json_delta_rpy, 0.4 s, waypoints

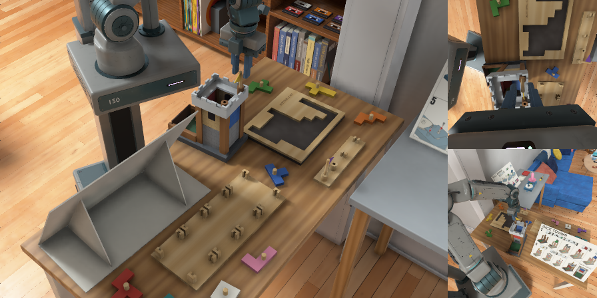R 406 232 258, 1 -2 -100, 86 51 0, 24. Base. Camera 1383 -311 1079, -63 32 -71, 44 90 1

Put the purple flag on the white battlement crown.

{"arm": {"position": {"x": 36.6, "y": 20.0, "z": 24.2}, "rotation": {"roll": 0.1, "pitch": -0.1, "yaw": -0.5}}, "base": {"forward": 0.0, "left": 0.1, "turn_left": 0.0}}
